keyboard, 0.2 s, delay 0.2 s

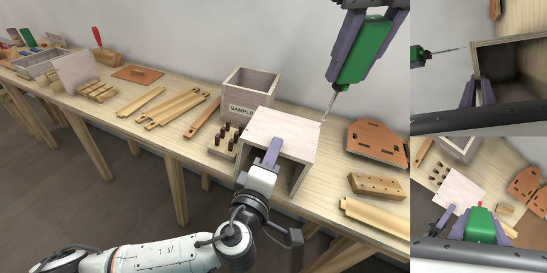R 271 168 359, 9 99 10, 100 -9 -4, 42. L 174 345 337, 49 0 87, 0 100 0, 12. Base. Head 0 43. Camera 496, 0 68 73, 100 0 0

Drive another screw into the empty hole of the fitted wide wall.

R> a47 f1 w7 k2 q1 j2 x10 L> x12
